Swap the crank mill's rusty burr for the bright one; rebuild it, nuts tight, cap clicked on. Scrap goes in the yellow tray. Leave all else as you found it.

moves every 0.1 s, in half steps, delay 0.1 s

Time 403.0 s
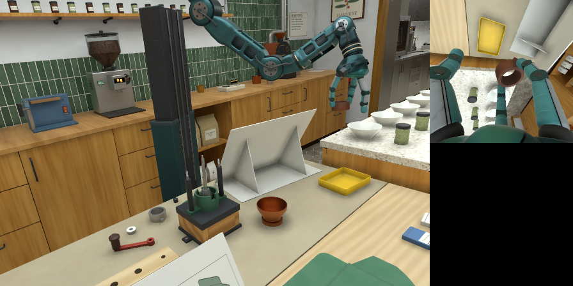C519 R614553494494599516467483593091t500419652i536521661m467519661e556521524

hold
R494494499
hold
hold
hold
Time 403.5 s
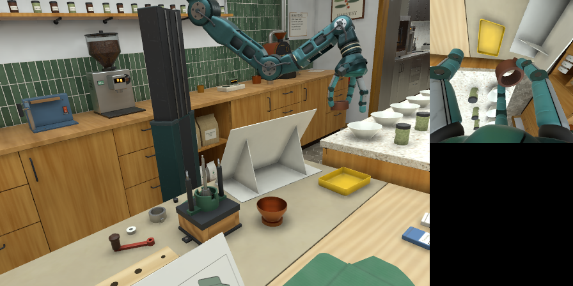C519 R613552493494599516468483593091t500419652i536521661m467519661e556521524

hold
hold
hold
R499512498
R503532498
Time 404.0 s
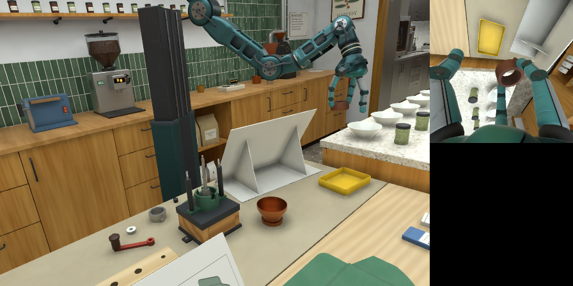C519 R613554493495599516468483593091t500419652i536521661m467519661e556521524

R504558495
R505576492500498500500
R504594488
R504602488502498499500
R505598490502498499500
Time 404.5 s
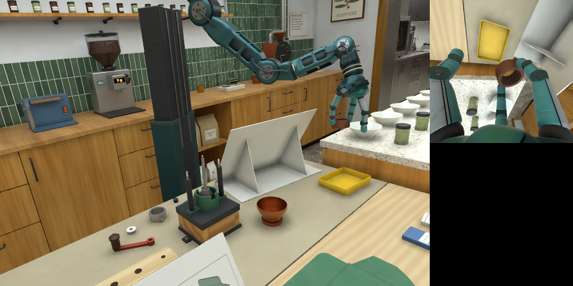C519 R614574491494598516467483593091t500419652i536521661m467519661e552525524

R506586491
R505564492
R503542493
R501518497
hold
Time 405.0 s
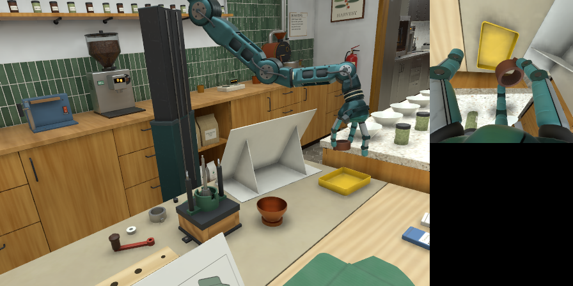C519 R615589489494598516466482593091t500419652i536521661m467519661e553524523

R498496501500498500500
R500496500
hold
hold
hold
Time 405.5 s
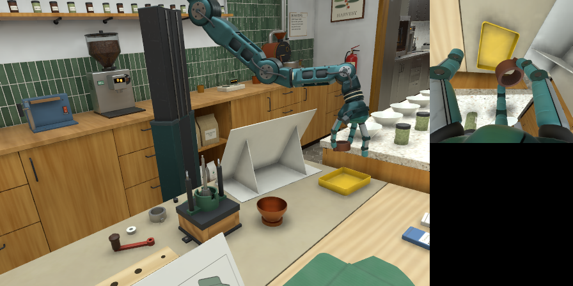C519 R615589489494598516466483592091t500419652i536521661m467519661e553524524

hold
R500496500
R502496499
hold
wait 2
R498502501
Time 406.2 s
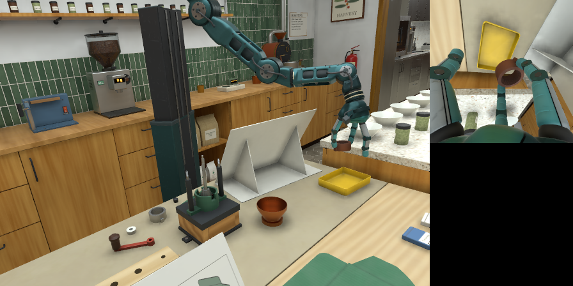C519 R616589489494598516466483592091t500419652i536521661m467519661e553523523

R498514501e498518501
R498530501e498536501
R500544500e500546500
R502552499e502544499
R500552500e502544499
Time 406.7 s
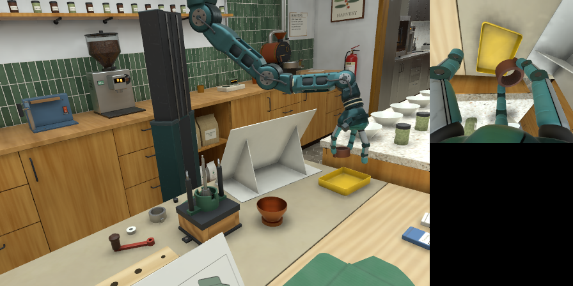C519 R615598489494598516466483592091t500419652i536521661m467519661e553532523

R500546500e500546500
R500542500e500546500
R500536500e498548501
R499522498e497538499
Re498518501
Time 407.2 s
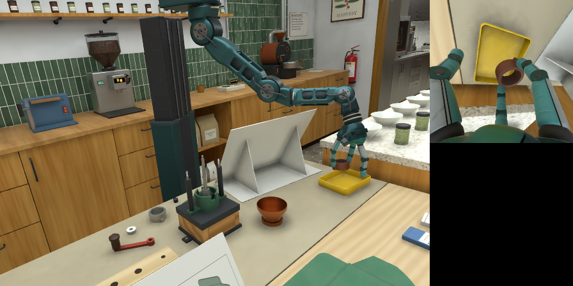C519 R616609489494598516466483592091t500419652i536521661m467519661e553543523

hold
hold
R498498501
hold
R498502501
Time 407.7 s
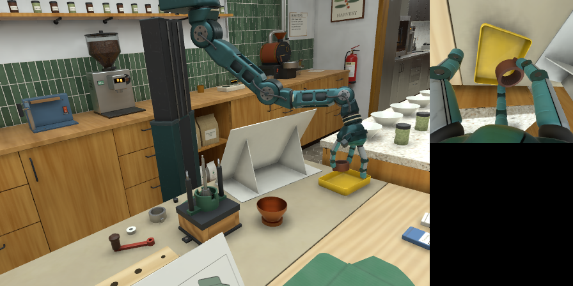C519 R615609489494598516466483592091t500419652i536521661m467519661e553544523

R498512501
R498526501
R498536501
R498542501500502500500
R500542500
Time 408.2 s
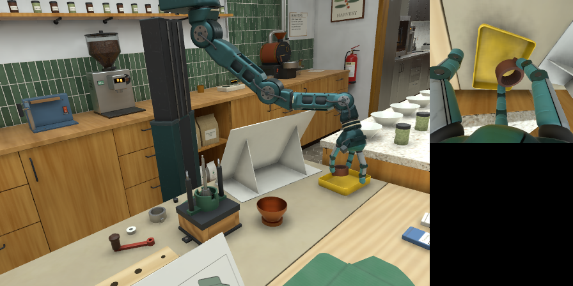C519 R615617489494598516466482592091t500419652i536521661m467519661e554543523

R502534499
R502526499
R500516500
hold
R500500500
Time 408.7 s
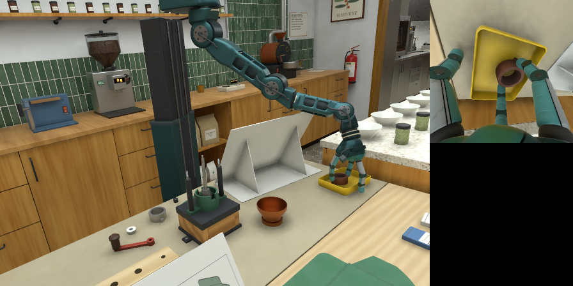C519 R615623489494598516466483593091t500419652i536521661m467519661e557539522

hold
hold
hold
Ri508504497m490506497
Ri510506497
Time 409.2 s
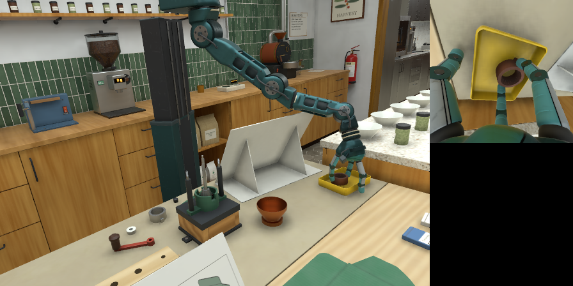C519 R615623489494598516466483593092t500419652i536521661m466520660e557538521

Ri510506497m490506497
R498502501i509505496m491505496
Ri504502496m497502496
Ri501500497m500500497
Ri497498497m502499498
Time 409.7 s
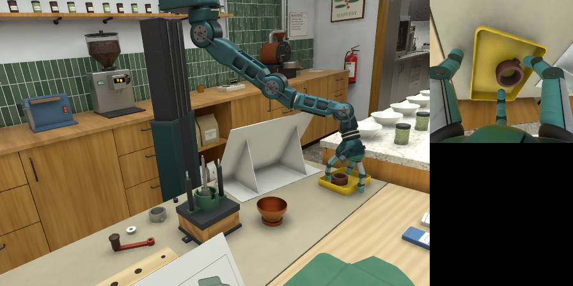C519 R615623489494598516466482593107t500419652i546527655m456525654e557538521

Rm501499498
Ri498499498
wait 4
R501500502
hold
hold
hold
R500496500e499496498
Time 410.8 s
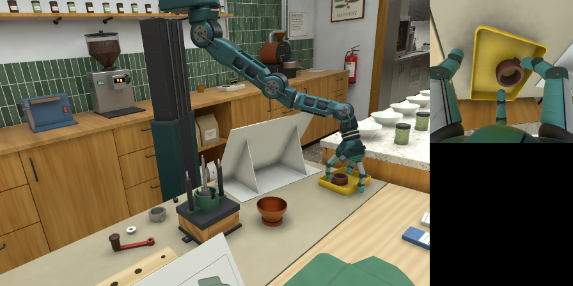C519 R615623489494598516466482593104t500419652i543525653m457525653e557538522

R500484500e499484498
R500468500e496472500
R500452500e492470503
R497452499e492470503
R498454501e494468501
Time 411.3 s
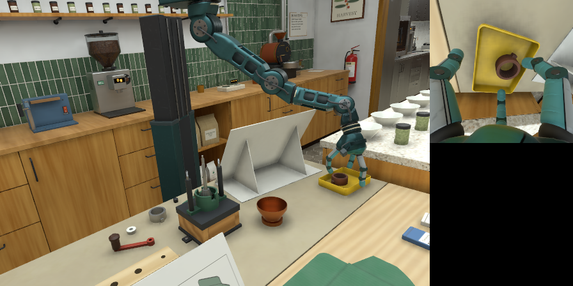C519 R615614489494598516466483593104t500419652i544525653m457525653e556532522

R500460500e497462499
R500462500e500460500
R500464500e500458500
R500466500e502458499
R500474500e507452496
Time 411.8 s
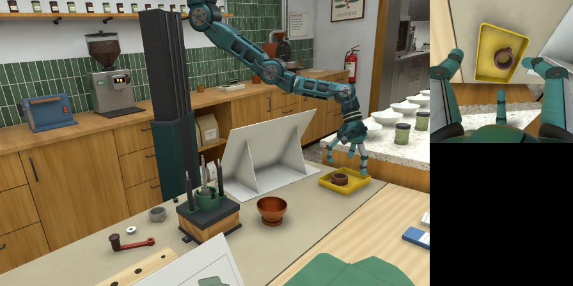C519 R615604489494598516466482593104t500419652i544525653m457525653e556522522

R500488500e507464496
Re502484499
hold
hold
hold
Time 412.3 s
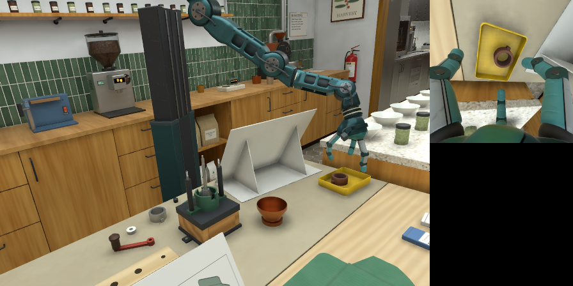C519 R615603489494598516466483593104t500419652i544525653m457525653e558518521

R488488500499500498500t500516500i496498500m504498500
R475476501499502498500t500521500
R455464504497504499500t500521500i496497500m504497500
R447452505497504499500t500515500i496498500m503498500
R437444508497506499500t500512500
